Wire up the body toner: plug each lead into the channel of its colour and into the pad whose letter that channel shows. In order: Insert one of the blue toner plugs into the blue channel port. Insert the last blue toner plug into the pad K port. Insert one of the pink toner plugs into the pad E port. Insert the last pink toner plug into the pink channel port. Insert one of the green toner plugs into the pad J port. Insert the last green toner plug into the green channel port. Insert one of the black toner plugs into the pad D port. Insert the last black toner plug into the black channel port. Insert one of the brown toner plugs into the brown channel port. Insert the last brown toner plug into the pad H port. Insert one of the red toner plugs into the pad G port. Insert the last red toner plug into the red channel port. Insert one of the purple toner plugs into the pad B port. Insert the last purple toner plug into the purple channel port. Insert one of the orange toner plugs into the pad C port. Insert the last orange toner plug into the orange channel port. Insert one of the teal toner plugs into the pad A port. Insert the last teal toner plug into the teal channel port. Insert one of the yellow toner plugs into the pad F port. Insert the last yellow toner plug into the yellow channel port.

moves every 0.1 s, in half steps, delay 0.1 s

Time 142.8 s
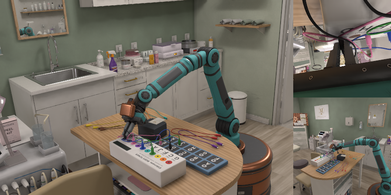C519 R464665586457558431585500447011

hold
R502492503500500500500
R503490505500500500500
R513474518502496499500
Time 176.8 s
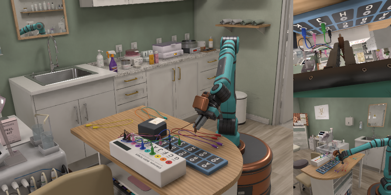C519 R552661585436559451561501421011

hold
hold
hold
hold
R499496504
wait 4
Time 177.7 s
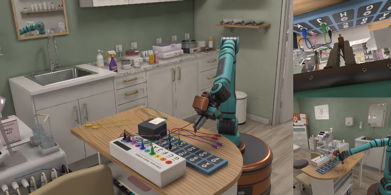C519 R552661586436559451561501421011

R487496485
R475498468
R459510448
R454524439
R459546448499500502500
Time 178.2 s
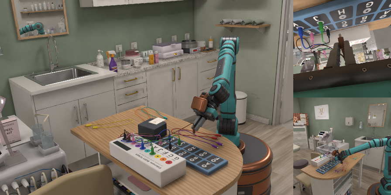C519 R549661582436559451561501421011

R471562462
R485566481
R493560492
R498546499
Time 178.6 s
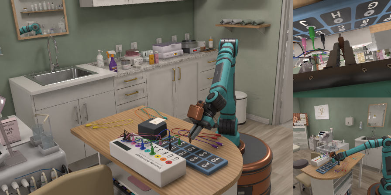C519 R543671574436559451561501421011

R499536502
R500528503
R499522502
R499520502
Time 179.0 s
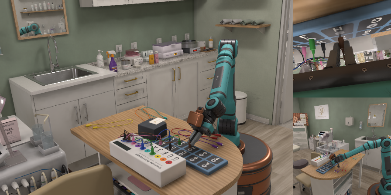C519 R543677574436559451561501421011

R499522502
R499520502
hold
hold
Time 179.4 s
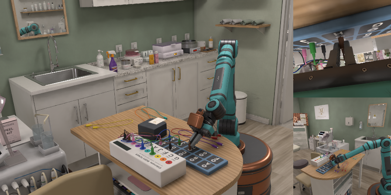C519 R543679574436558450561500421011

hold
R499504502
R499500502502500497510
R499498502502500497508
hold
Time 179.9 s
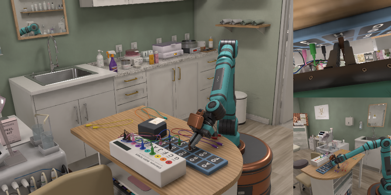C519 R543679574436558450561500421012

hold
R504490508
R518478519501504498500
R535460537505510494500
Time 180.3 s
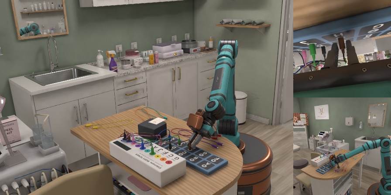C519 R543679574436559451561500421019

R556442566512526481500
R573434590521542466509
R581436604525556451500
R586442608524564442500
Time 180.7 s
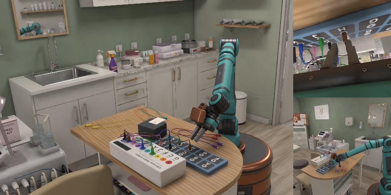C519 R551671583436568464550500413028

R587446606521566437500
R587448605519568434500
R586448602512568433500
R585448598506570432500
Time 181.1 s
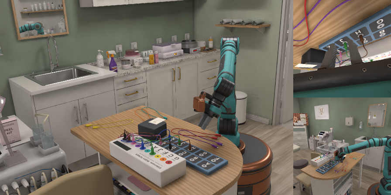C519 R564663599455589491516499401028

R582454590500570434500
R578466580494570434500
R569486567487570435500
R559508553481570436500
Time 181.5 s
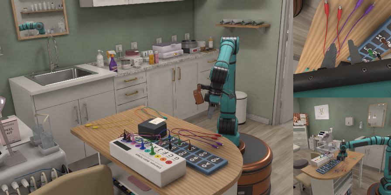C519 R575657611483598502484499401028

R545532538476566440500
R534548522474562446500
R520556510475552457500
R513552502479540468500
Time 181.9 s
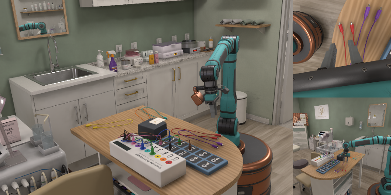C519 R584660618514599491450499414028

R506534501486526480500
hold
hold
R501500502
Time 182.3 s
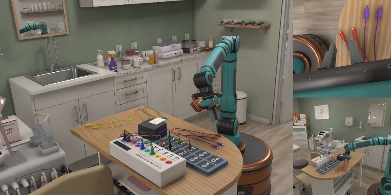C519 R585667618526594478434500425028

hold
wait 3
R501500502
hold
hold
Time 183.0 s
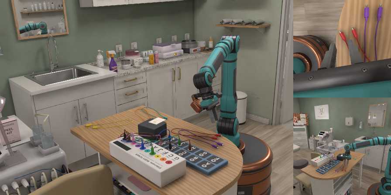C519 R585668618526594478434500425028

R505510496493490492500
R508522493487478485500
R512538490482466476500
R511550488479460471500
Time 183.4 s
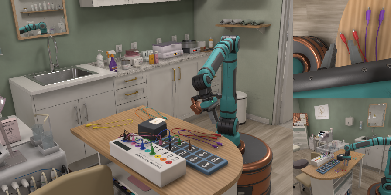C519 R586670617531592476439500421028

R513564491480460470500
R512574492484466472500
R509570495488476479500
R505560497
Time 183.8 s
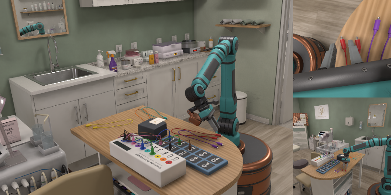C519 R588680616550583476457500410028

R503540501497494495500
R501524502499498498472
hold
hold
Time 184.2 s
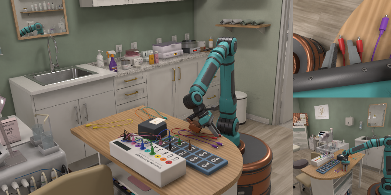C519 R588687615554581477461500408012

hold
R501498502
R501486502
R501468502
R501440502
R501420502
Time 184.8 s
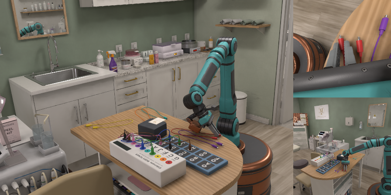C519 R588685615554581477460500408012

R501432502
hold
R501482502
hold
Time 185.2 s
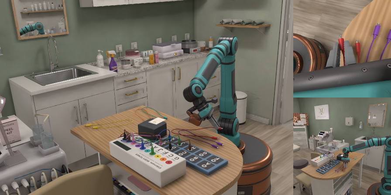C519 R588676615554581477460500408012

hold
hold
R493498490506490513500
R484498478510480528500
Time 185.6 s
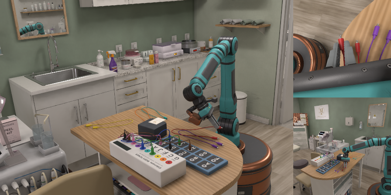C519 R588675615554581477460500408012

R473496462515468546500
R466494451517460560500
R459492442515454569500
R456490438512452573500
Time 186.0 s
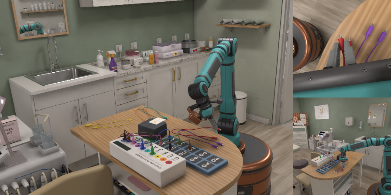C519 R583675608532595493479500402012

R454488434505450574500
R454484432502450574500
R455484429495450575500
R454482426492450576500
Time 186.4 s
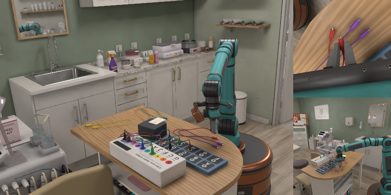C519 R577674599499600500503500400012

R455480425485450575500
R456478422480450574500
R457476420475448573500
R459474421471450569500
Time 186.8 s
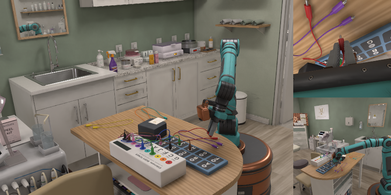C519 R570671587461591488529500404012

R464474422469452565500
R470474428467454558500
R479478440470462547500
R485482454476470534500
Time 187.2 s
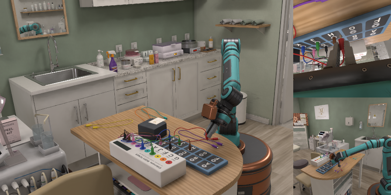C519 R564668574439570463553500415012

R491490473484480521500
hold
hold
hold
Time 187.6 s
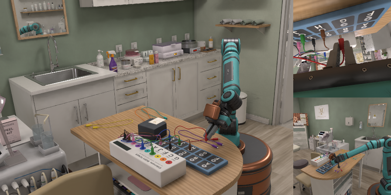C519 R562666569437559450562500421012

R499496504499500502500
hold
hold
hold
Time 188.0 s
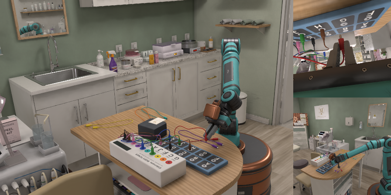C519 R562666570436558450562500422012

hold
hold
hold
hold
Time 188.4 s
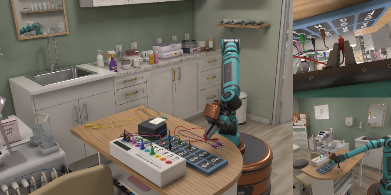C519 R562666570436558450562500422012

hold
R485496483
R470500464
R458516447
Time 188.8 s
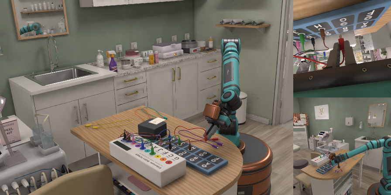C519 R561666568436558450562500421012

R455534444
R466548458
R480552477
R493546492
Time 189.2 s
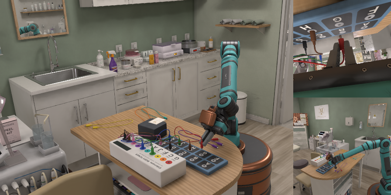C519 R555672560436558450562500421012

R497534500
R499528502
R499524502
R499522502
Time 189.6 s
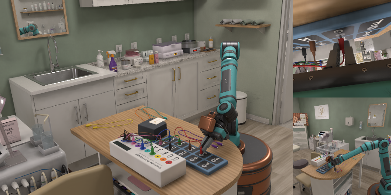C519 R554678560436558449562500422012

R499524502
hold
hold
hold
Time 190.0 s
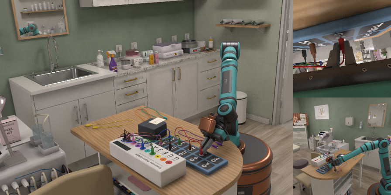C519 R555679560435556449562500422012

hold
hold
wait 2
R499504502
R499498502502500497510
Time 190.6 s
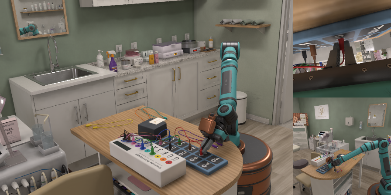C519 R555680560436557449562500422012

R499498502502500497507
R499494502501500498500
hold
R502490507
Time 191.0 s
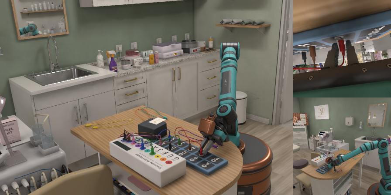C519 R554680559436558450562500422019

R513476516501502498500
R526454525504506495500
R531428532510518485500
R530410533518532471509
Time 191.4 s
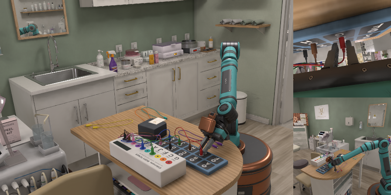C519 R556676561436560451561500421019

R525412536524544458500
R524424543527552449500
R527446557527554442500
R530466571523556436500
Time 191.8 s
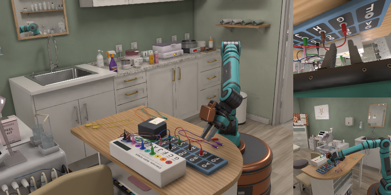C519 R560664567442577473541499409028

R535486585518558434500
R538502596513560433500
R541512604510560432500
R542518610504560432500
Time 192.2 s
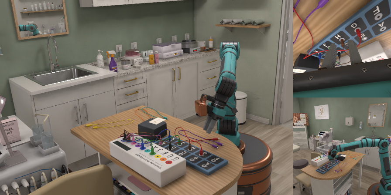C519 R565662580467594495511499401028

R542522609499560432500
R543522608493560432500
R541520601488558437500
R538518593484554442500
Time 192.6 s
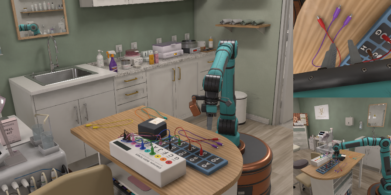C519 R572665596502600499479499402028

R532512578483546451500
R525508563485538461500
R515504542489526474500
R508502523
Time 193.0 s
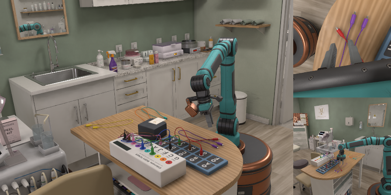C519 R577667607526596487456500410028

hold
hold
hold
R504504498496486493500
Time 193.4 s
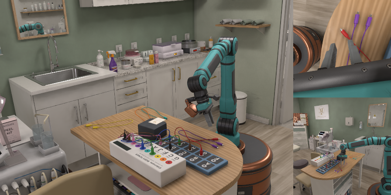C519 R578668609529594484452500412028

R508510493494472485500
R511518487490456478500
R515522484491448473500
R515526483492442469500
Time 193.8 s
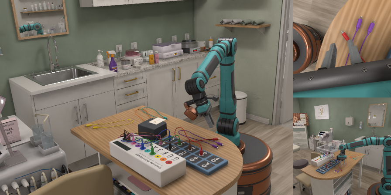C519 R579670608538591486465500406028

R516532484494442468500
R513552487495448472500
R511568490497460478500
R506574496499474486500
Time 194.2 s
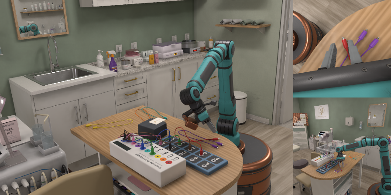C519 R581678605556583499497500400028

R504564500
R502544502
R502526502500498498472
hold
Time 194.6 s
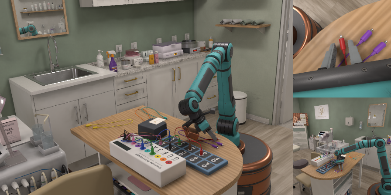C519 R582686605559581502503500400024

hold
hold
R500498502
R500484502
R500466502
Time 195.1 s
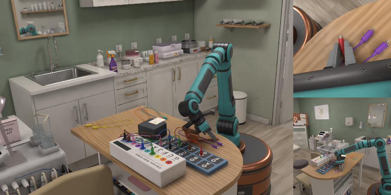C519 R582687605560580503504500400012

R500438502
R500422502
R500434502
R500458502
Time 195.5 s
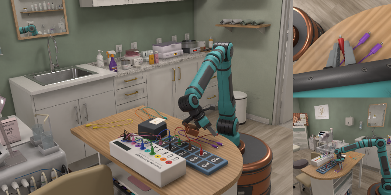C519 R581677604559581502503500400012

hold
hold
hold
hold
R496472498500500504500
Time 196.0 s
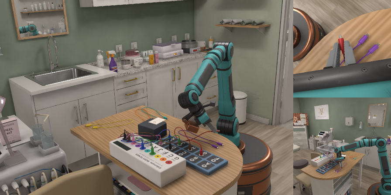C519 R581675604559580502503500400012

R486450488498496512500
R459440459497488532500
R431448427494480550500
R407466401492474566500
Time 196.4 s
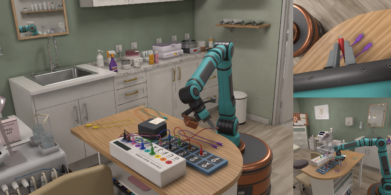C519 R578669601552585503507500400012

R395476389488470573500
R391482384485468579500
R389482381481468580500
R389482377478468579500
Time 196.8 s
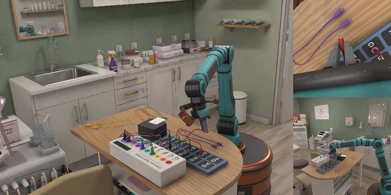C519 R562665584516599504522500403012

R389480375474468578500
R389478373469468576500
R389476373466468575500
R391474372463468573500
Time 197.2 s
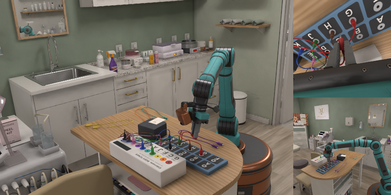C519 R543662562472595487540500409012

R393472372461468573500
R402472378459468569500
R412472386459470562500
R428476406465474551500
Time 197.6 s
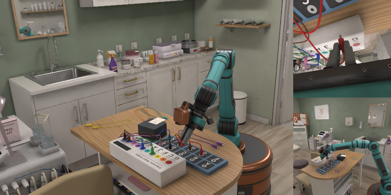C519 R527659543444574463555500416012

R445480428470480538500
R466488454481486523500
hold
hold
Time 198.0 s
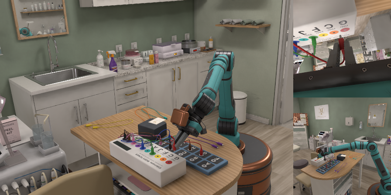C519 R520656533437560450562500422012

hold
R497498503499500502500
hold
hold
